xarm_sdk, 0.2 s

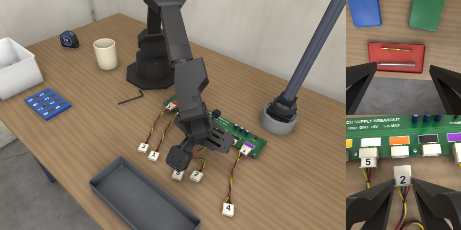R 223 -105 33, -49 2 -87, 0 100 2, 21. L 395 469 230, 0 -6 -100, 3 100 -6, 66. Camera 608 71 527, -56 -45 -70, -64 77 2
right.set_servo_cartesian([223.2, -105.0, 33.1, 179.0, -29.3, -179.7])
right.set_gripper_position(276)
left.set_servo_cartesian([395.5, 469.4, 229.6, -176.5, 0.0, 178.5])
left.set_gripper_position(850)

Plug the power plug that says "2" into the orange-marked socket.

right.set_gripper_position(220)
left.set_servo_cartesian([395.5, 469.4, 229.5, -176.5, 0.0, 178.5])
